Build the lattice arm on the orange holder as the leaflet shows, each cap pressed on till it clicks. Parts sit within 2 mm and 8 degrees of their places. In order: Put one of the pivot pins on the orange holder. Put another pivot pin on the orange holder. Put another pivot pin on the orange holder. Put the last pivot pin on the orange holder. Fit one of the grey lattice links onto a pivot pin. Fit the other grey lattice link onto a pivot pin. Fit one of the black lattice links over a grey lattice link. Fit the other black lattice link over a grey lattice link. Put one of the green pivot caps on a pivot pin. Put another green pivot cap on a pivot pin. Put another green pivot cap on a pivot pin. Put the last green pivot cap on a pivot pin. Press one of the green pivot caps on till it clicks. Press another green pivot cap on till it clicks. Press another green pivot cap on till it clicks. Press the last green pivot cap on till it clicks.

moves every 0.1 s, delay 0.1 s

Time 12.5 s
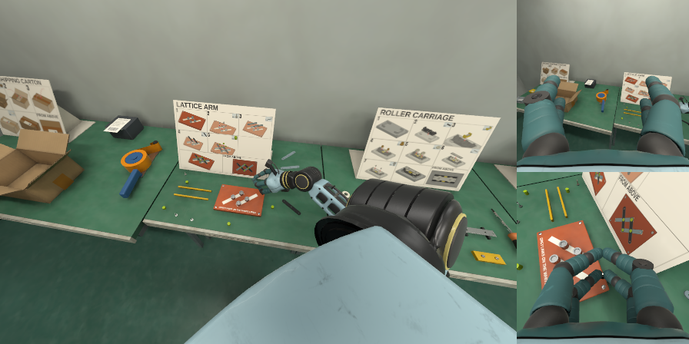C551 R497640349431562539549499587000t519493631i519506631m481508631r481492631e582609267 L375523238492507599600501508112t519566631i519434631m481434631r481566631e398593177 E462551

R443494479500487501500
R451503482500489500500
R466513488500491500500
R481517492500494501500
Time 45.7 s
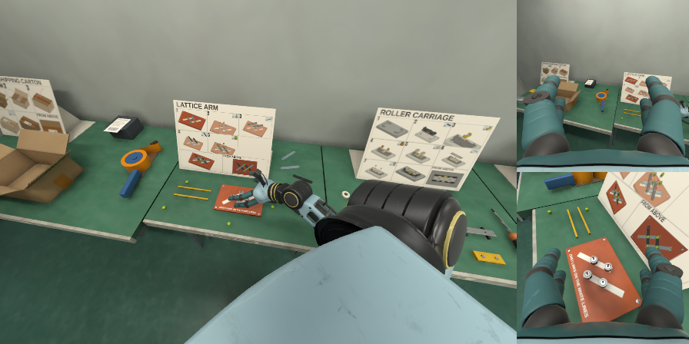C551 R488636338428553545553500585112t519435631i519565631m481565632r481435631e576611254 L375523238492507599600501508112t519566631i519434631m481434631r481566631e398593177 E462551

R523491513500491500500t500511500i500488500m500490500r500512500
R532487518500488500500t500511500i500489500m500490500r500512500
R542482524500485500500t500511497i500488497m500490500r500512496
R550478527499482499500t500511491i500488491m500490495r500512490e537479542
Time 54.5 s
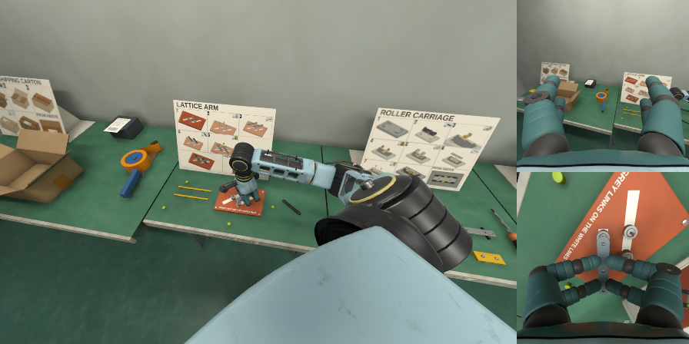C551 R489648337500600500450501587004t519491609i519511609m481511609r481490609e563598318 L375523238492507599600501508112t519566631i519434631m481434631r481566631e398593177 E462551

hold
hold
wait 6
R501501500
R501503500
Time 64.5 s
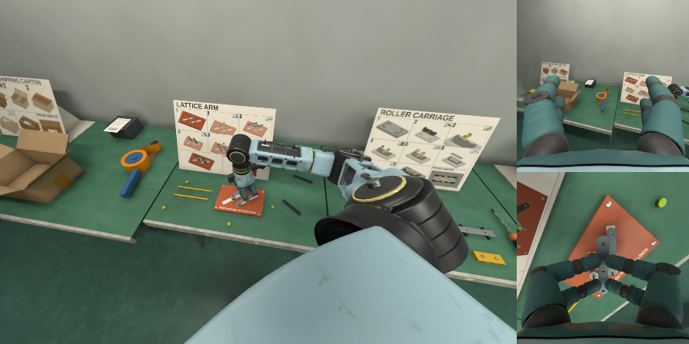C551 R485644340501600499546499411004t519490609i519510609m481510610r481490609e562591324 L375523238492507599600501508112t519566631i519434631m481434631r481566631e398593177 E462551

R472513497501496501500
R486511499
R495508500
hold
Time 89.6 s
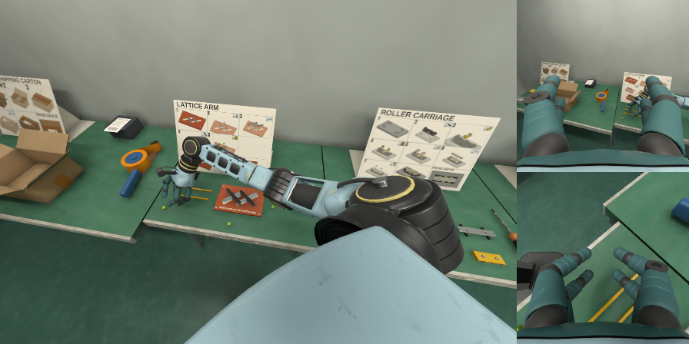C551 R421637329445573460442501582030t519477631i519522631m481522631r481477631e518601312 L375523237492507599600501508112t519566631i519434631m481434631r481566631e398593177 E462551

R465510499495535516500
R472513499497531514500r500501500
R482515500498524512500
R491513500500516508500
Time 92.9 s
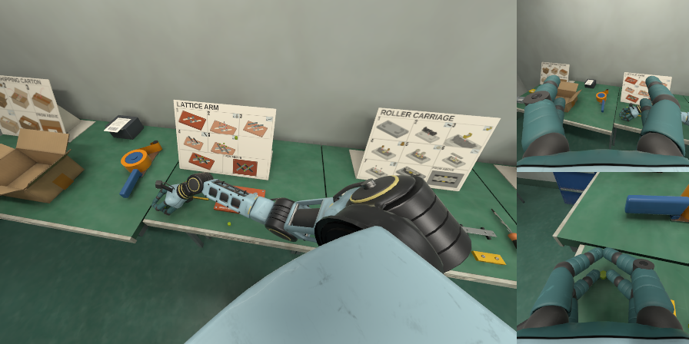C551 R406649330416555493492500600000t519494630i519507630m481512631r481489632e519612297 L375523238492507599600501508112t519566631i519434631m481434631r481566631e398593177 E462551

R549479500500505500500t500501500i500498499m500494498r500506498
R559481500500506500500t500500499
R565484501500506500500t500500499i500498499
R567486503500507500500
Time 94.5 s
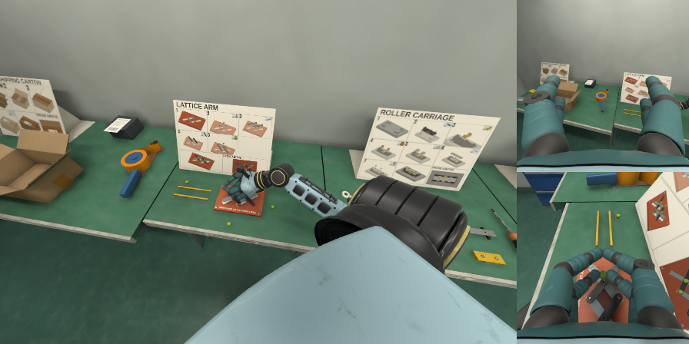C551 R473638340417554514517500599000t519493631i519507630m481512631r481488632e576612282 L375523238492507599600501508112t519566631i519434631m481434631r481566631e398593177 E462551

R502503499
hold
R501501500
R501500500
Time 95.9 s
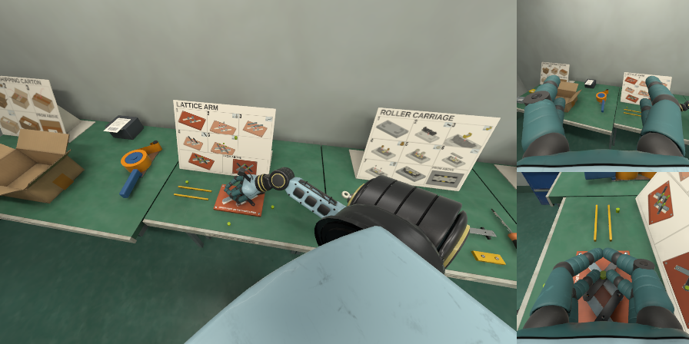C551 R473642340417555514517500599000t519494630i519507630m481512631r481488632e576612281 L375523238492507599600501508112t519566631i519434631m481434631r481566631e398593177 E462551

hold
hold
R501500500
hold
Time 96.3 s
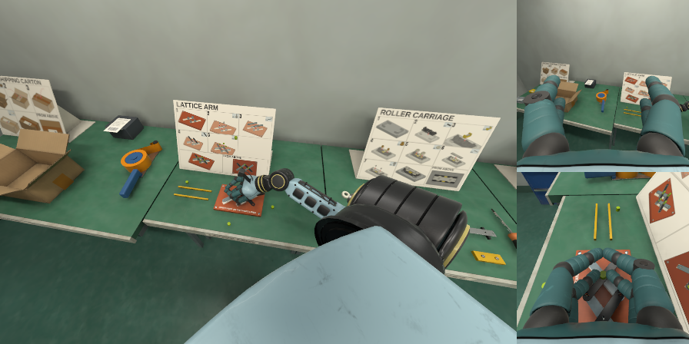C551 R473643340417555514517500598000t519494630i519507630m481512631r481488632e576612281 L375523238492507599600501508112t519566631i519434631m481434631r481566631e398593177 E462551

hold
hold
Rt500500499i500499499m500495498r500505498
R501498499500499500500t500494500i500506500m500501499r500499498
R501492499t500487501i500513501m500508500r500492499
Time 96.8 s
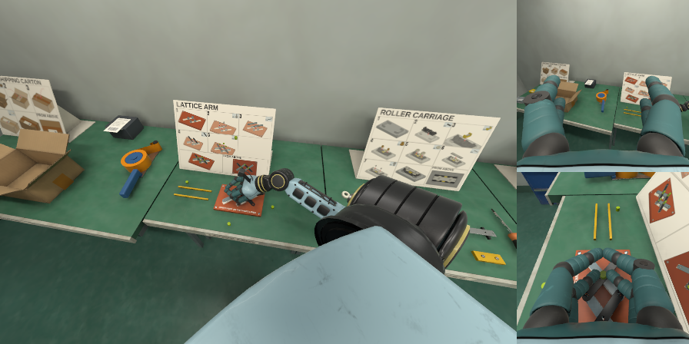C551 R473643340417555514517500598000t519493630i519507630m481512631r481488632e576612281 L375523238492507599600501508112t519566631i519434631m481434631r481566631e398593177 E462551

R501485497t500485501i500515501m500510500r500490499
R500479487500500499500m500509500r500490500
R499477474500500497500r500494500
R498483455500500496500m500502500
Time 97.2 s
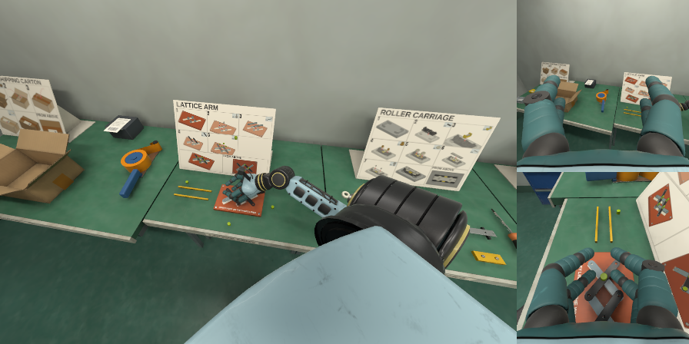C551 R473640339418555514517500599025t519479631i519520631m481521631r481480631e577612281 L375523238492507599600501508112t519566631i519434631m481434631r481566631e398593177 E462551

R497493443499500496500
R496504441499501496500
R497513447499501496500
R498519464
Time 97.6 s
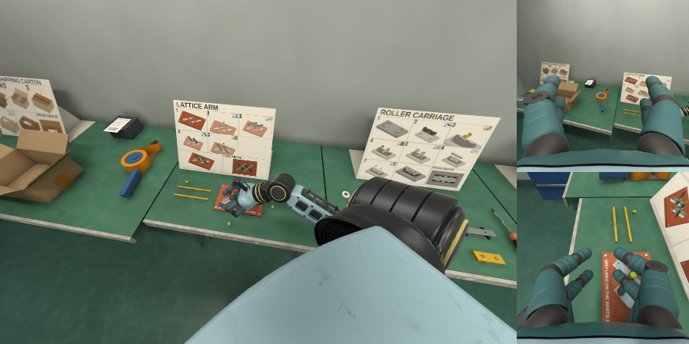C551 R472636323420559514517500599029t519477631i519522631m481523631r481477631e579611272 L375523238492507599600501508112t519566631i519434631m481434631r481566631e398593177 E462551

R499521479499500498500
R500517491
R501511497
hold
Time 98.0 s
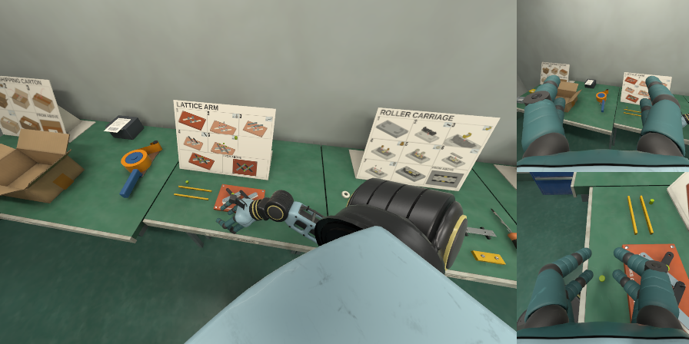C551 R471643314422561514518500598029t519477631i519522631m481523631r481477631e579611265 L375523238492507599600501508112t519566631i519434631m481434631r481566631e398593177 E462551

hold
hold
R500506500t500504500i500496500m500496500r500504500
R499513499t500503499i500495499m500495499r500505499
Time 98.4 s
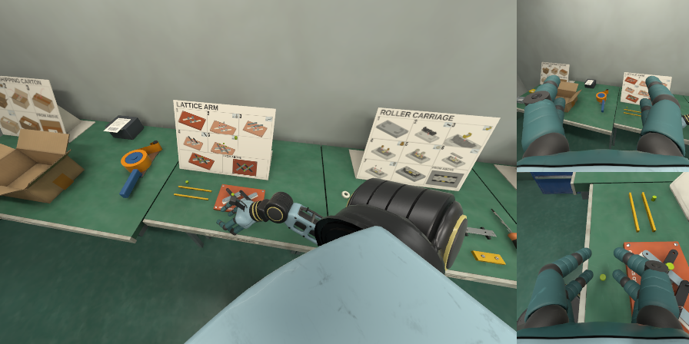C551 R471644313422561514518500598029t519477631i519522631m481523631r481477631e579611265 L375523238492507599600501508112t519566631i519434631m481434631r481566631e398593177 E462551

R499519499t500504500i500496500m500496500r500504500
R500520499t500503499i500494498m500494498r500505499
R501516500t500499500i500501500m500501500r500499500
Rt500503499i500494498m500494498r500505498
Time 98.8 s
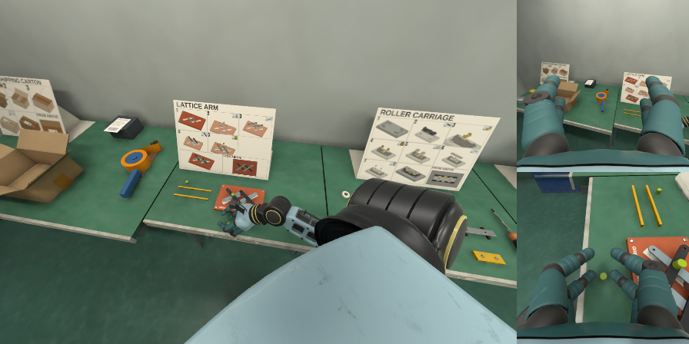C551 R471650313422561514518500598019t519482630i519517630m481517630r481482630e578611265 L375523238492507599600501508112t519566631i519434631m481434631r481566631e398593177 E462551

R501504500t500500501i500502501m500502501r500499501
hold
Rt500499501
hold
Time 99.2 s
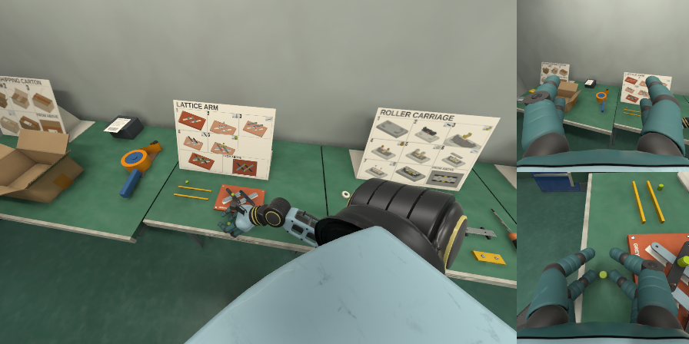C551 R471651313422561514518500598020t519482631i519518631m481518631r481482631e578612265 L375523238492507599600501508112t519566631i519434631m481434631r481566631e398593177 E462551

hold
Rt500505500i500495500m500496500r500505500
hold
Rt500505500m500495500r500505500
Rt500505500i500495500m500495500r500505500
Rt500505500i500495500m500496500r500505500
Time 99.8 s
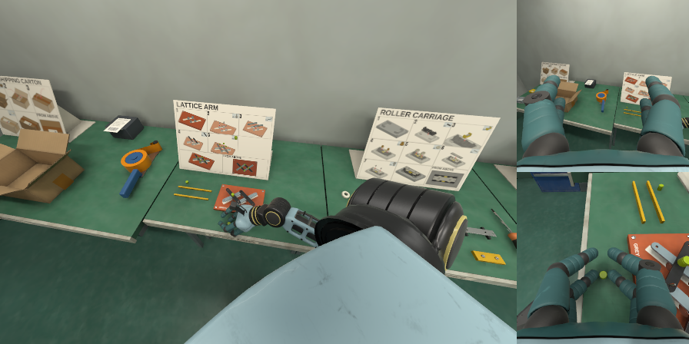C551 R471651313422561514518500598011t519487631i519514631m481514631r481486631e578612265 L375523238492507599600501508112t519566631i519434631m481434631r481566631e398593177 E462551

Rt500505500m500495500r500505500
Rt500505500i500495500m500501500r500500499
Rt500505500i500495500m500501500r500500499
R501497501t500504500i500495500m500500499
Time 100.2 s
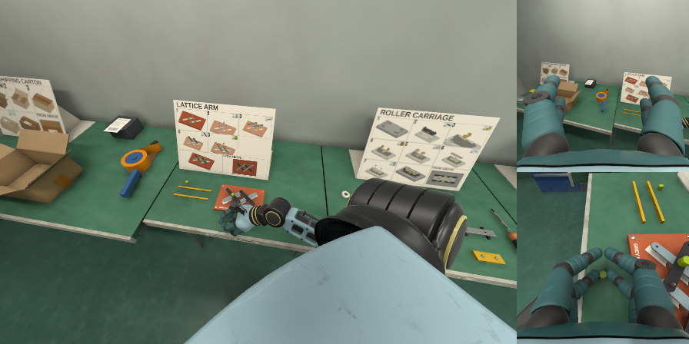C551 R471651313422561514518500598000t519493631i519509631m481513632r481487632e578612265 L375523238492507599600501508112t519566631i519434631m481434631r481566631e398593177 E462551

R501490501t500502499i500498499m500495499r500505499
R502481505500501500500t500502498i500496498m500493498r500507498
R504472511500502500500
R508468523500503500500t500503499i500495498m500493498r500507498
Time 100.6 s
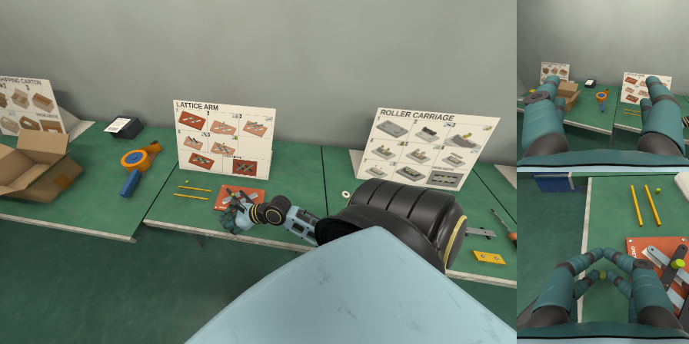C551 R471648314422562514518500598000t519494631i519507631m481512631r481488631e578611265 L375523238492507599600501508112t519566631i519434631m481434631r481566631e398593177 E462551

R513468537500505500500
R517471550501506500500
R519476558501506500500
R519485558500506500500
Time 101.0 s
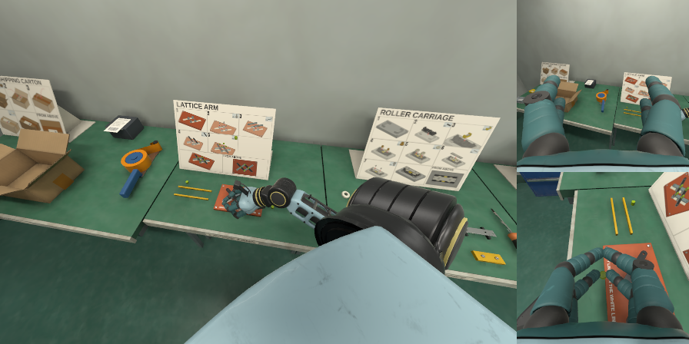C551 R475638326424562518523500597000t519494631i519507631m481512631r481488631e579611270 L375523238492507599600501508112t519566631i519434631m481434631r481566631e398593177 E462551

R518495553500505500500
R514505541500505501500
R510513526
R505515514501503500500
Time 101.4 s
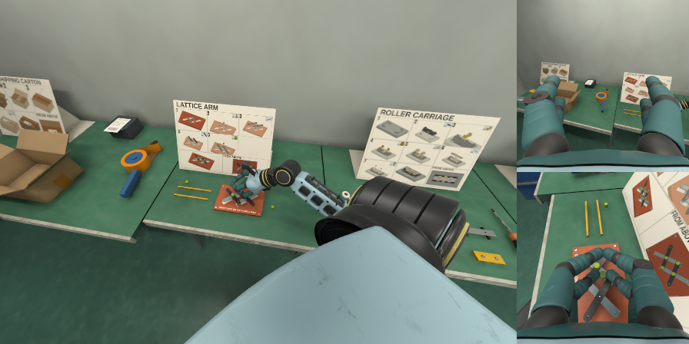C551 R480636343424562522528501596000t519494631i519507631m481512632r481488631e578611279 L375523238492507599600501508112t519566631i519434631m481434631r481566631e398593177 E462551

R503512505
Ri500496498
R501503500
hold
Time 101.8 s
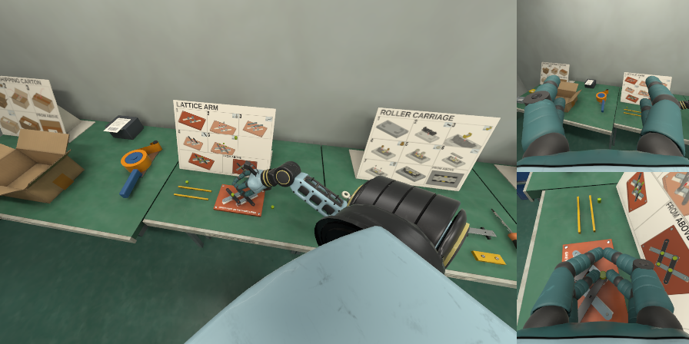C551 R481640345425562524530500595000t519494631i519507631m481512632r481488631e578611279 L375523238492507599600501508112t519566631i519434631m481434631r481566631e398593177 E462551

R501501499
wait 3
R501500499
R501501499t500502498i500497498
R501502499
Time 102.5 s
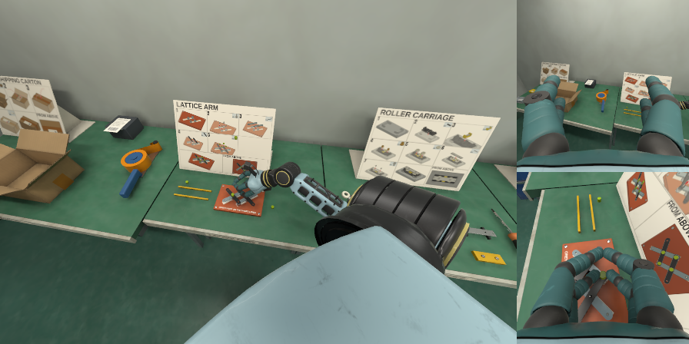C551 R481640345425562524530500595000t519494631i519507631m481512632r481488631e578611279 L375523238492507599600501508112t519566631i519434631m481434631r481566631e398593177 E462551

R501503499t500502499
R501505499
R501506499
R501506499t500502499
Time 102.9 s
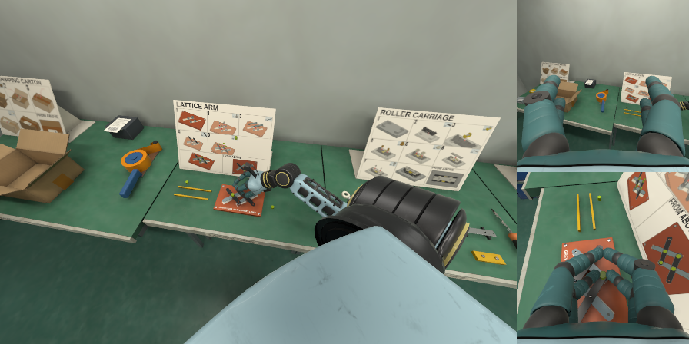C551 R481642345425562524530500595000t519494631i519507630m481512632r481488631e578611279 L375523238492507599600501508112t519566631i519434631m481434631r481566631e398593177 E462551

R501505499
hold
hold
hold
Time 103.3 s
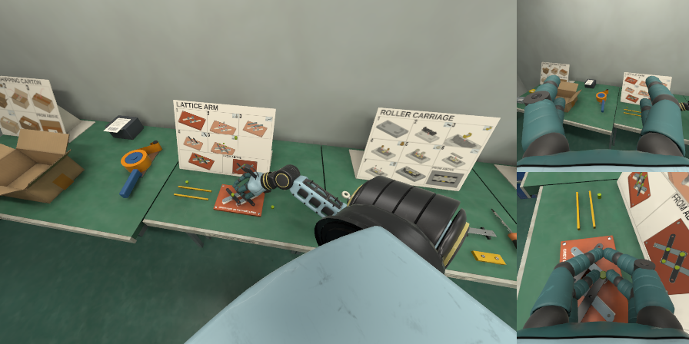C551 R481643345425562524530500595000t519494630i519507630m481512632r481488631e578612278 L375523238492507599600501508112t519566631i519434631m481434631r481566631e398593177 E462551

hold
R501500500500499500500
R501499500t500497500i500501500m500497499r500503499
R501493500500498500500t500488501i500510501m500505500r500495500
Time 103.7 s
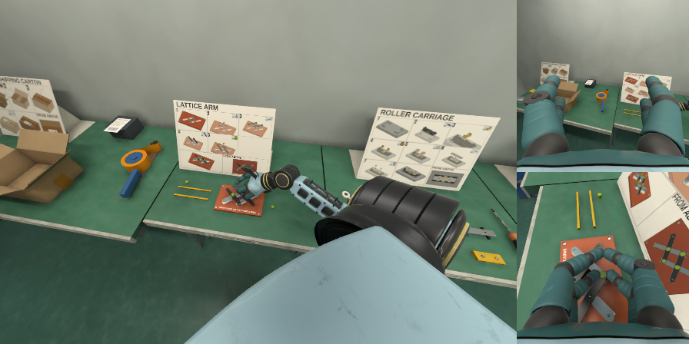C551 R481643345425562524530500595000t519494630i519507630m481512632r481488631e578612279 L375523238492507599600501508112t519566631i519434631m481434631r481566631e398593177 E462551

R503485499t500483501i500515501m500510500r500490500
R510477496500498501500i500514500m500510499r500489499
R520473491500497501500t500492500i500509500
R536477484500496501500r500496500
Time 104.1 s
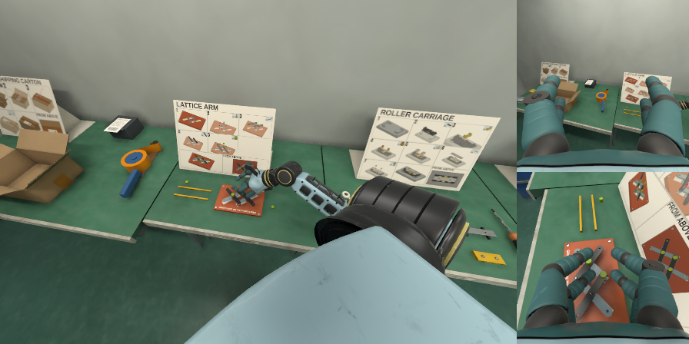C551 R483639344424562522528500596026t519478631i519520631m481520631r481480631e579611279 L375523238492507599600501508112t519566631i519434631m481434631r481566631e398593177 E462551

R549484478500495500500r500499500
R558495474500495500500
R561503473500495500500
R555513476500495500500
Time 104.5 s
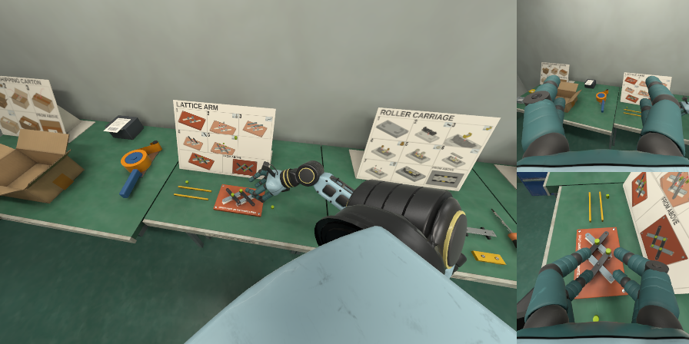C551 R498634337423561518523500597030t519477631i519523631m481523631r481477631e590603272 L375523238492507599600501508112t519566631i519434631m481434631r481566631e398593177 E462551

R545520480500495500500
R530525487
R517525493500497500500
R508519497
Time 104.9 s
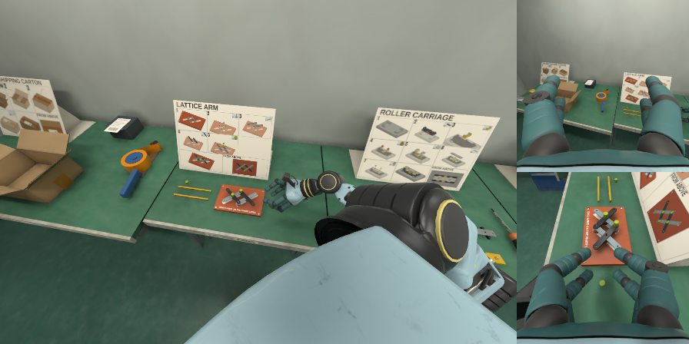C551 R512640331422561515518500598030t519477631i519523631m481523631r481477631e596595260 L375523238492507599600501508112t519566631i519434631m481434631r481566631e398593177 E462551

R503511499
hold
hold
hold
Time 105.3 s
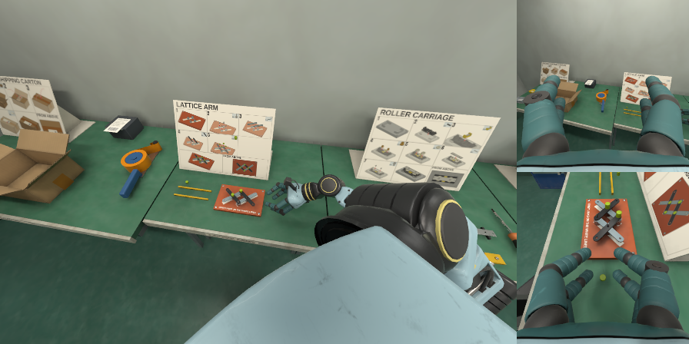C551 R513644330422561514517500599030t519477631i519523631m481523631r481477631e595595259 L375523238492507599600501508112t519566631i519434631m481434631r481566631e398593177 E462551

R500506500t500505500i500496500m500496500r500504500
R499513500
R499519500t500502500i500498500m500498500r500503500
R500521500t500505498i500492498m500492498r500508498
R501516499t500501500i500499500m500499500r500501500
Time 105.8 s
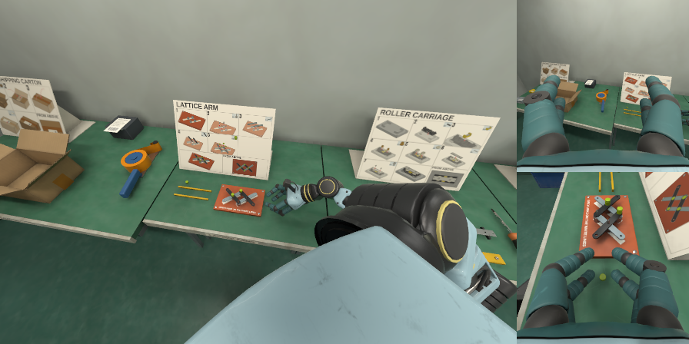C551 R512647330422561514517500599023t519481631i519520631m481520631r481480631e594596259 L375523238492507599600501508112t519566631i519434631m481434631r481566631e398593177 E462551

R501510499
Rt500498501m500502501
Rt500499500
hold
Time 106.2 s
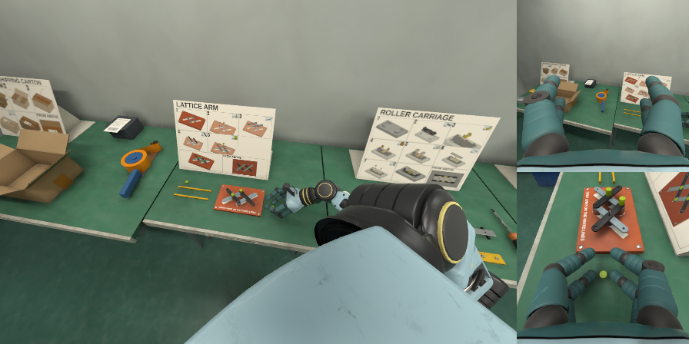C551 R512651330422561514517500599020t519482631i519518631m481518630r481482631e593598259 L375523238492507599600501508112t519566631i519434631m481434631r481566631e398593177 E462551

hold
Rt500505500i500496500m500496500r500504500
R500500500
Ri500496500m500496500
R500500501t500505500i500496500m500496500r500505500
Rt500505500i500496500m500496500
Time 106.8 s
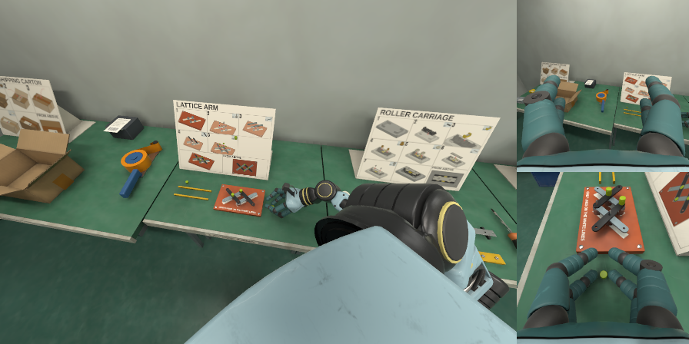C551 R512651330422561514517500599013t519486631i519515631m481515631r481485631e593598259 L375523238492507599600501508112t519566631i519434631m481434631r481566631e398593177 E462551

Rt500505500i500496500m500496500r500504500
Rt500505500i500496500m500496500r500505500
Rt500505500i500496500m500501500r500501500
Rt500504500i500496500m500501500r500500499
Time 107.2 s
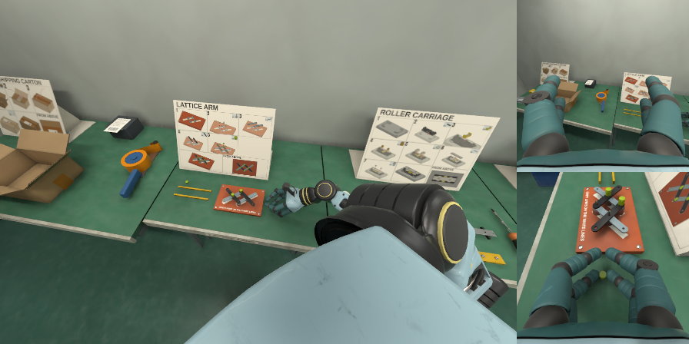C551 R512651330422561514517500599003t519491631i519511631m481513631r481487631e593598260 L375523238492507599600501508112t519566631i519434631m481434631r481566631e398593177 E462551

Rt500503500i500496500r500500499
R500497500i500495500
R500490500t500502499i500497499m500496499r500505499
R493483501t500504498i500496498m500494498r500506498
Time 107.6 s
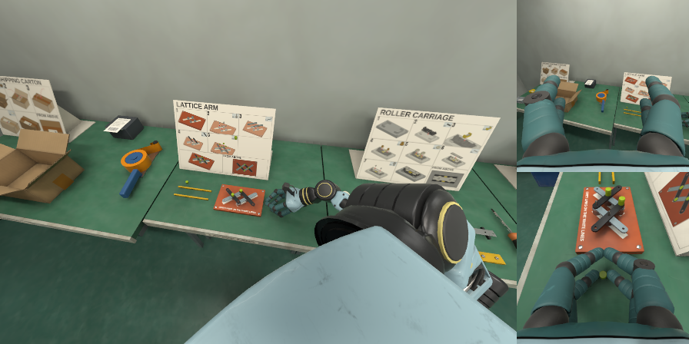C551 R512651330422561514517500599000t519495632i519508631m481514631r481487631e593598260 L375523238492507599600501508112t519566631i519434631m481434631r481566631e398593177 E462551

R483478502
R468477504i500495497m500494498r500506498
R454477505
R444477507i500495498
